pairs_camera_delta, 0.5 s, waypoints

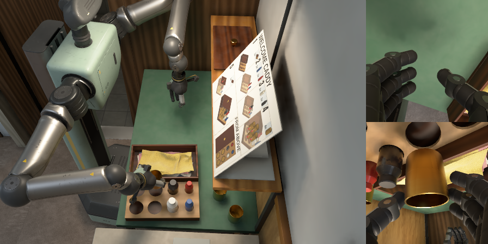R -115 220 1255, 27 7 96, -89 -36 28, 51, tips 0 -35 145, 23 37 147, 0 33 148, -23 37 147. L -18 -97 1471, 0 62 78, 31 74 -59, 26, tips 0 22 145, 23 -21 147, 0 -21 147, -23 -21 146. Base. Camera 2065, 0 -62 -78

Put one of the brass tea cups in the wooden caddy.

R: position x=-3 y=+25 z=+21 rotation rx=-0.2 ry=-1.1 rz=-0.6 grip=-15 thumb thumb_x=+0 thumb_y=+5 thumb_z=-1 index index_x=+0 index_y=+0 index_z=+0 middle middle_x=+0 middle_y=-6 middle_z=-1 ring ring_x=+0 ring_y=+0 ring_z=+0 | L: position x=+0 y=+0 z=+0 grip=+1 thumb thumb_x=+0 thumb_y=+0 thumb_z=+0 index index_x=+0 index_y=+0 index_z=+0 middle middle_x=+0 middle_y=+0 middle_z=+0 ring ring_x=+0 ring_y=+0 ring_z=+0 | base forward=+0 left=+0 turn_left=+0.0
